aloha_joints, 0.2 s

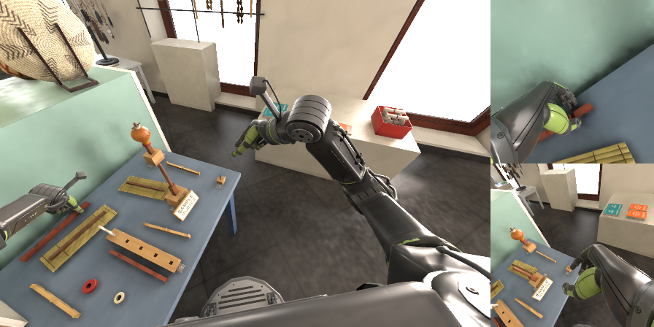R joints 53 28 -35 128 48 -99 98, 445 -35 1106, 3 68 -73, 95 -25 -19, 19, tips 15 23 124, 15 71 125, 6 43 74, -10 40 66, -22 39 60. L joints 60 56 -89 42 -123 40 -109, 518 647 778, 0 0 -100, -49 -87 0, 22, tips 15 -28 125, 23 -65 125, 6 -65 125, -10 -40 66, -22 -39 59. Torso joints 452. Base. Head -8 48. Camera 102 -9 1420, 66 -10 -74, -14 -99 0
[1.044, 0.974, -1.552, 0.725, -2.150, 0.706, -1.899, 0.23, 0.015, -0.028, 0.125, 0.023, -0.065, 0.125, 0.006, -0.065, 0.125, -0.010, -0.040, 0.066, -0.022, -0.039, 0.059, 0.927, 0.485, -0.619, 2.243, 0.845, -1.720, 1.704, 0.19, 0.015, 0.023, 0.124, 0.015, 0.071, 0.125, 0.006, 0.043, 0.074, -0.010, 0.040, 0.066, -0.022, 0.039, 0.060, 0.452, 0.000, 0.000, 0.000, -0.141, 0.833]

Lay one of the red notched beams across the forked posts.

[1.070, 1.050, -1.554, 0.838, -2.174, 0.747, -1.872, 0.23, 0.015, -0.028, 0.125, 0.023, -0.065, 0.125, 0.006, -0.065, 0.125, -0.010, -0.040, 0.066, -0.021, -0.039, 0.059, 0.928, 0.485, -0.618, 2.244, 0.845, -1.721, 1.705, 0.19, 0.015, 0.024, 0.124, 0.015, 0.071, 0.125, 0.006, 0.043, 0.074, -0.010, 0.041, 0.066, -0.021, 0.039, 0.059, 0.452, 0.000, 0.000, 0.000, -0.140, 0.833]
